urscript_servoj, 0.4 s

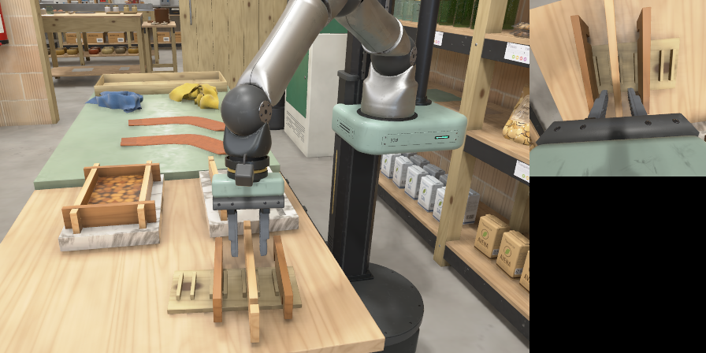R joints 48 60 5 64 2 49 -40, 543 -479 52, 15 -2 -99, -12 -99 0, 36. Torso joints 495. Camera 1165 -585 443, -90 19 -39, 20 98 1
servoj([0.8335, 1.0479, 0.0794, 1.1173, 0.0377, 0.8604, -0.6956])
rq_move(172)
set_torso([0.495])

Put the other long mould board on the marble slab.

servoj([0.8334, 1.0615, 0.0793, 1.1165, 0.0377, 0.8454, -0.6967])
